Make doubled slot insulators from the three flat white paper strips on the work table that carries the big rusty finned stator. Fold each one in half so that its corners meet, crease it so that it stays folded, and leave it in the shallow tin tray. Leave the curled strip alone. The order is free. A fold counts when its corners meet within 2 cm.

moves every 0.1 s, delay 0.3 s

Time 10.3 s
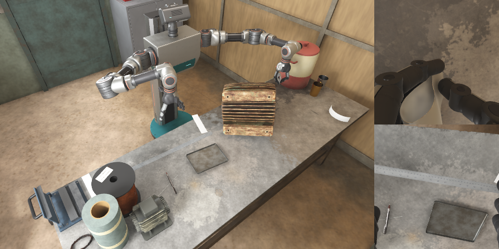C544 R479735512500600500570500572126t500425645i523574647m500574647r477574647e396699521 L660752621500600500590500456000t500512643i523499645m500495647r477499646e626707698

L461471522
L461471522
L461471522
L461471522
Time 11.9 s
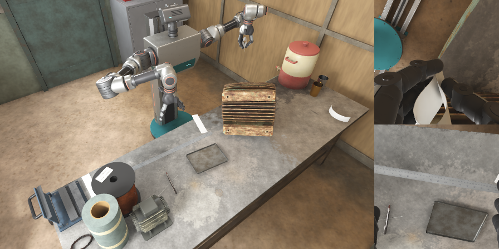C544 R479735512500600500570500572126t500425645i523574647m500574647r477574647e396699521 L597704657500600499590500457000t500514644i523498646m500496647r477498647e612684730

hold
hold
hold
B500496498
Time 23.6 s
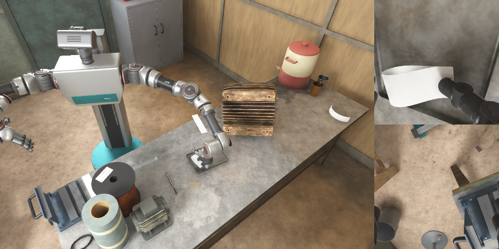C544 R292735445500600500596500528126t500425645i523574647m500574647r477574647e225699493 L523795470480591537543541420070t500511643i523423646m500423645r477423645e504716520

hold
hold
Li500503500m500505501r500504501
hold
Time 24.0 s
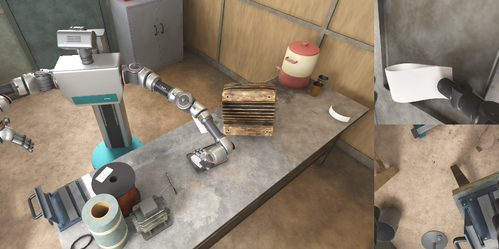C544 R292735445500600500596500528126t500425645i523574647m500574647r477574647e225699493 L523795470475587543544550425069t500510643i523423646m500423645r477423645e500720515

Li500503500m500505500
Li500505500m500505500r500504500
Li500506501m500506501
Lm500506501r500504500
Lr500505500
Lr500506500
Li500501500r500506500
Lr500507500
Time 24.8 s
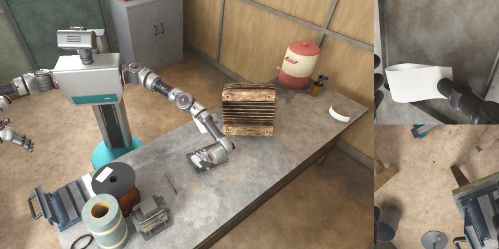C544 R292735445500600500596500528126t500425645i523574647m500574647r477574647e225699493 L523795470475587543544550425057t500510643i523432647m500435647r477432647e500720515

hold
Lr500503500
L501502501499500499500
L501503502495502497500
L500503502491505495500
L500502503489506494500
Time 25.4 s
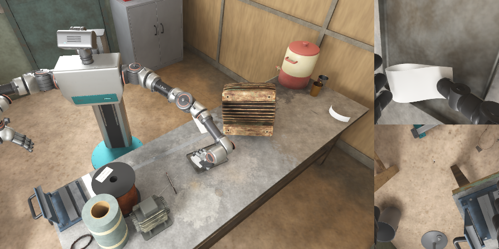C544 R292735445500600500596500528126t500425645i523574647m500574647r477574647e225699493 L523795470475587543544550425056t500509643i523433647m500436647r477441647e501719515

L501502503487506494500
L501503502487507494500
L500503502487507494500
L500503502487506494500
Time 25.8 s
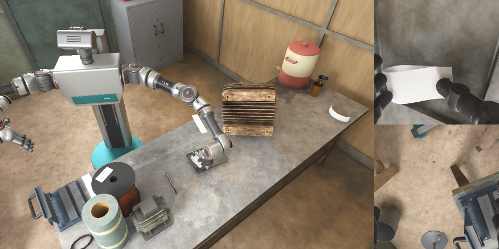C544 R292735445500600500596500528126t500425645i523574647m500574647r477574647e225699494 L522795470484593532541536416056t500509643i523433647m500436647r477441647e509712527

L501503502488505495500
L501503502492504497500
hold
hold
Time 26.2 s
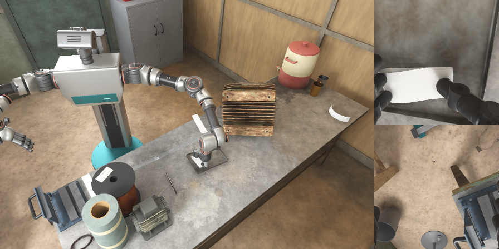C544 R292735445500600500596500528126t500425645i523574647m500574647r477574647e225699493 L523795470495599515535516408056t500509643i523433647m500436647r477440646e514708540

Li500496500m500496500r500495500
hold
Li500496500r500495500
Li500495499m500496500r500495500
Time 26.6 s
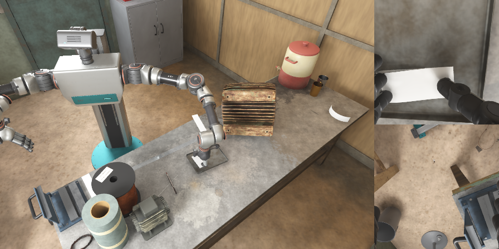C544 R292735445500600500596500528126t500425645i523574647m500574647r477574647e225699493 L523795471497599511533511406057t500510643i523432647m500435647r477440647e514708542

Lm500496500r500495500
hold
Li500498500
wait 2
L501504501496500499500
L500505502491500497500
L500506502490500496500
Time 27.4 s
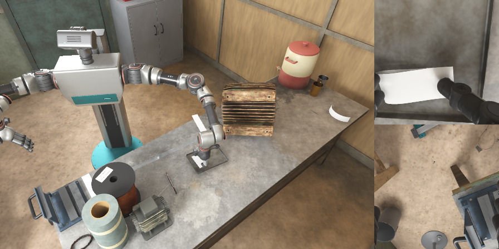C544 R292735445500600500596500528126t500425645i523574647m500574647r477574647e225699493 L523795471497599511533511406065t500510643i523423646m500428647r477431646e514708542

L501507502492500497500
L501507501494500498500
L501508501495500498500
L501509501m500502501r500502501
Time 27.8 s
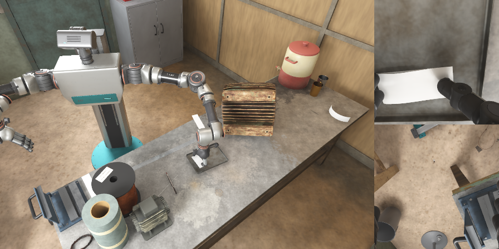C544 R292735445500600500596500528126t500425645i523574647m500574647r477574647e225699493 L522795471501600499533499406065t500510643i523423646m500427647r477430646e516708549

Li500501500m500504502r500504502
Lm500505502r500505502
Li500501499m500506503r500507503
Li500501499m500507503r500507503
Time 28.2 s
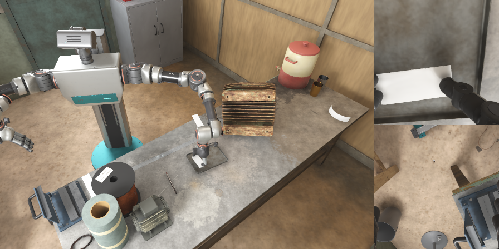C544 R291735445500600500596500528126t500425645i523574647m500574647r477574647e225699494 L522795471501600497533497406069t500513644i523423646m500426646r477429646e517708550

Lm500508503r500508503
L501509500i500499500m500508503r500508503
L501506500498499499500
L502500500499499499500
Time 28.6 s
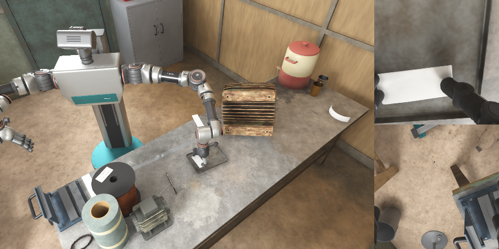C544 R291735445500600500596500528126t500425645i523574647m500574647r477574647e225699493 L522795471501600497533497406069t500514645i523425645m500427647r477431647e517708550

L502483499500499499500m500499499r500499499
L501464499501500500500
L500451500501500500500m500495498e501487508
L499451500e500485507
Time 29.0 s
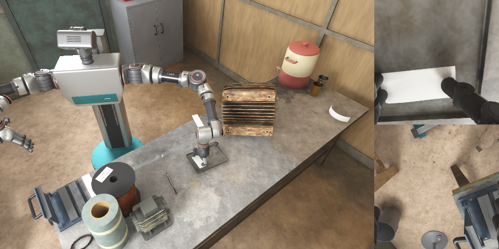C544 R292735444500600500596500528126t500425645i523574647m500574647r477574647e225699493 L523792471500600499534499406064t500514645i523424645m500432649r477436649e517708550

L500471500e500491504
L501491500e500498500
Le500499498
hold
